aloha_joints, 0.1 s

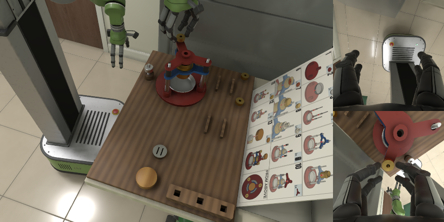R joints -18 -21 87 42 126 140 -77, 472 -74 1036, 0 0 -100, -76 -65 0, 31, tips 18 -24 147, 18 23 146, -18 23 146, -18 -23 146. L joints -16 -31 3 94 158 79 -96, 208 161 696, 0 0 -100, 0 -100 0, 126, tips 18 74 147, 18 -74 147, -18 -74 147, -18 74 147. Torso joints 826. Base. Camera 483 -732 1526, -2 58 -81, 99 11 6
[-0.279, -0.540, 0.055, 1.645, 2.754, 1.372, -1.681, 1.00, 0.018, 0.074, 0.147, 0.018, -0.074, 0.147, -0.018, -0.074, 0.147, -0.018, 0.074, 0.147, -0.308, -0.359, 1.524, 0.739, 2.195, 2.446, -1.342, 0.25, 0.018, -0.024, 0.147, 0.018, 0.023, 0.146, -0.018, 0.023, 0.146, -0.018, -0.023, 0.146, 0.826, 0.000, 0.000, 0.000]

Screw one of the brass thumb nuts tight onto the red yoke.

[-0.279, -0.539, 0.056, 1.641, 2.755, 1.369, -1.679, 1.00, 0.018, 0.074, 0.147, 0.018, -0.074, 0.147, -0.018, -0.074, 0.147, -0.018, 0.074, 0.147, -0.292, -0.402, 1.543, 0.767, 2.192, 2.452, -1.910, 0.25, 0.018, -0.024, 0.147, 0.018, 0.023, 0.147, -0.018, 0.024, 0.146, -0.018, -0.023, 0.146, 0.827, 0.000, 0.000, 0.000]
